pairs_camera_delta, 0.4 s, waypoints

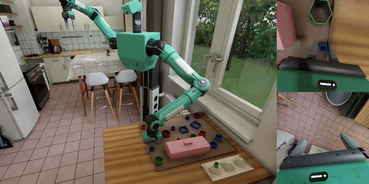R -554 -528 1178, 3 89 45, 75 28 -60, 110. L 86 357 906, 3 89 46, -99 9 -11, 32. Base. Camera 757, -2 -89 -45

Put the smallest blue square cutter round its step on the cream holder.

R: position x=+0 y=+0 z=+0 | L: position x=+0 y=+1 z=+0 grip=-19 | base forward=+0 left=+0 turn_left=+0.0
